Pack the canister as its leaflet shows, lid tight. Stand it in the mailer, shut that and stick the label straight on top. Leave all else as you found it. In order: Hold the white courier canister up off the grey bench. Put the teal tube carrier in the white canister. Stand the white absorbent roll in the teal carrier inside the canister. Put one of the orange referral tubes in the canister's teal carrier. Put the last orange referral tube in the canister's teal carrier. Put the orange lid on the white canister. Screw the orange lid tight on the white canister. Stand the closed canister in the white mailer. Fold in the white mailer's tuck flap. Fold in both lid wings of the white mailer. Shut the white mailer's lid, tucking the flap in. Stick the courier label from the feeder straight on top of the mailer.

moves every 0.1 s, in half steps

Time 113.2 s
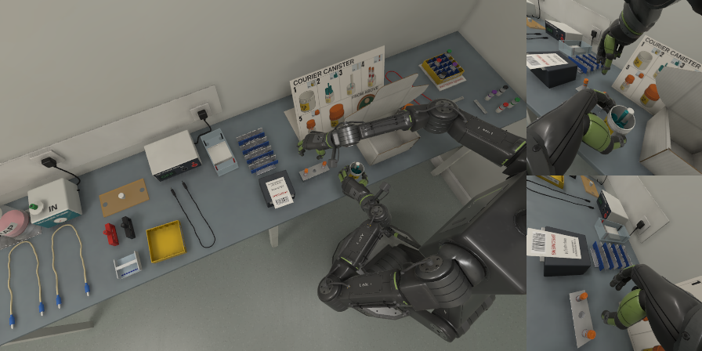C567 R535762379500600500407500536049t515515624i523578625m506579625r490540566l479539560e633707385 L579770365530552580594498466048t514484624i524422625m506422625r490457556l478458551e548752253

hold
hold
hold
R500504493t500512500i500488500m500488500
R496514484
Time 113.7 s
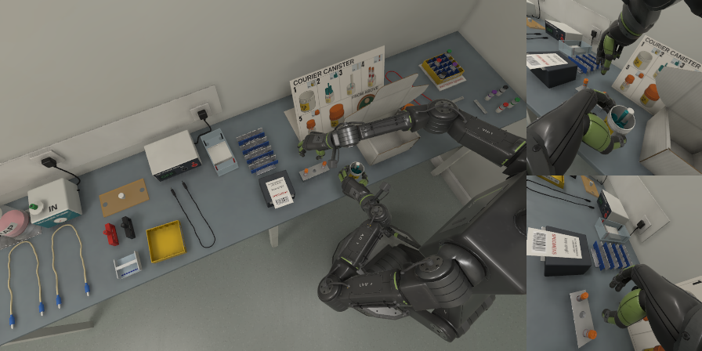C567 R535763378500600500407500536036t515521624i523572626m506572625r490540566l479539560e633708385 L579770365530552580594498466048t514484624i524422625m506422625r490457556l478458551e548752253

R490526470t500512500i500488500m500488500 Lt505460487
R488536462t500510500i500488500m500488500
R490544466t500510500i500495500m500495500
R494548475499500502500t500503500i500494500m500494500
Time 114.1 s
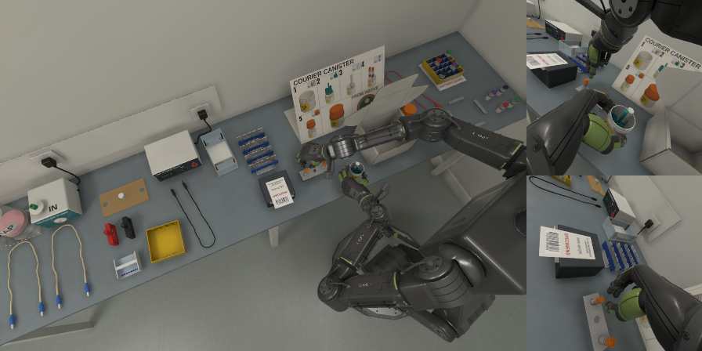C567 R532772371501600500407501536012t515534625i523560626m506561625r490540566l479539560e630712380 L579770365530552580594498466048t515484624i524422625m506422625r490457556l478458551e548752253

R498544487t500504500
R502538497t500502499i500497499m500497499
R503524499t500502500i500499500m500499500e495508492
R503514499t501504499i500496499m500498499 L503498499
